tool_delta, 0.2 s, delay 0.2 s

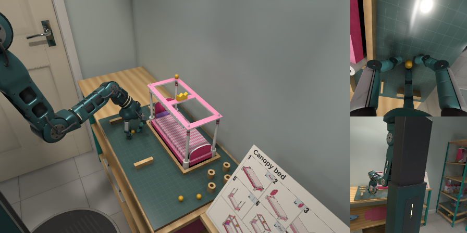R -181 755 842, 0 100 0, -97 0 -26, 34, tips 0 -26 153, 22 12 152, -22 13 153. Base. Camera 790, 1 62 78, 100 -2 0

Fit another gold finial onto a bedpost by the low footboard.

R500500500500500500479t500509499i493496499m508495498 B500500500
